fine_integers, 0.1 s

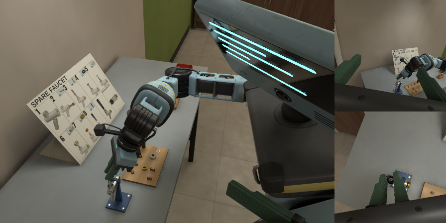R 537 17 184, 47 20 -86, 39 -92 0, 14. L 284 327 537, 80 -60 -7, -60 -79 -14, 110. Base. Camera 309 472 795, 10 -78 -62, -99 -14 1
53713,1725,18430,-28766,-5817,-7878,1350,28429,32669,53694,19228,-7971,18796,11000,0,0,0

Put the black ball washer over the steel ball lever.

53827,2235,18044,-28724,-5811,-7956,1057,28400,32631,53749,19216,-7972,18798,11000,-2,-8,0
